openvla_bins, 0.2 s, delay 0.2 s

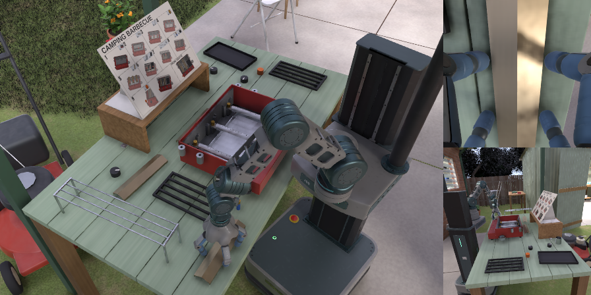R -2 322 1280, 1 69 72, 27 69 -67, 92, tips 0 -56 158, 55 0 157, 0 55 158, -56 0 158. Base. Camera 1167, -1 -69 -72

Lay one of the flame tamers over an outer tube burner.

128 128 128 128 128 128 124 128 129 128 123 128 128 128 127 127 129 128 127 128 128 128
